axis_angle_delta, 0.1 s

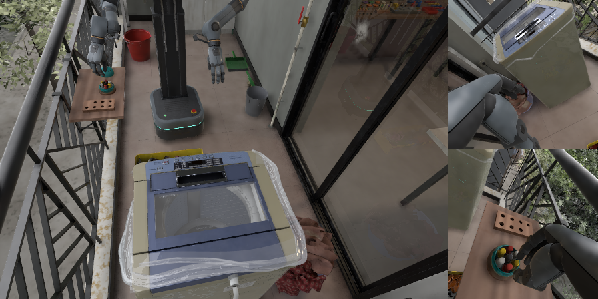R 459 -427 917, -5 3 -100, 86 -51 -6, 17, tips 17 30 124, 25 64 125, 6 63 125, -13 40 66. L 620 116 946, 0 0 -100, -100 0 0, 96, tips 17 13 122, 29 -106 123, 6 -107 125, -18 -107 121. Base. Camera 1742 -236 1770, -58 25 -77, 29 95 9

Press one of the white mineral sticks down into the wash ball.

right position: -2.0 0.0 0.7; rotation: 0.49 0.85 0.17 3.0; gripper: 1.7; thumb: 0.0 0.0 0.0; index: 0.1 0.0 0.0; middle: 0.0 0.0 0.0; ring: 0.0 0.0 -0.1
left position: 0.0 0.0 0.0
base: 0.0 0.0 0.0
